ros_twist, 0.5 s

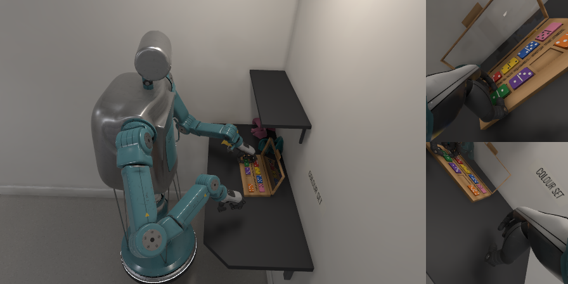R 402 -216 73, 0 0 -100, 97 25 0, 23, tips 16 21 106, 16 73 108, 6 44 74. L 501 141 12, 0 0 -100, -100 -8 0, 11, tips 18 -28 107, 18 -64 108, 7 -45 64. Base. Camera 322 -902 961, 0 79 -61, 100 2 3

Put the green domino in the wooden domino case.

right_twist: {linear: {x: 0.000, y: 0.000, z: 0.000}, angular: {x: 0.00, y: 0.00, z: 0.00}}
right_gripper: {position: 0.023}
right_thumb: {thumb_x: 0.000, thumb_y: 0.000, thumb_z: 0.000}
right_index: {index_x: 0.000, index_y: 0.000, index_z: 0.000}
right_middle: {middle_x: 0.000, middle_y: 0.000, middle_z: 0.000}
left_twist: {linear: {x: 0.000, y: 0.000, z: 0.000}, angular: {x: 0.00, y: 0.00, z: 0.00}}
left_gripper: {position: 0.013}
left_thumb: {thumb_x: 0.001, thumb_y: 0.006, thumb_z: 0.004}
left_index: {index_x: -0.002, index_y: -0.013, index_z: 0.005}
left_middle: {middle_x: 0.000, middle_y: 0.000, middle_z: 0.000}
cmd_vel: {linear: {x: 0.000, y: 0.000}, angular: {z: 0.000}}
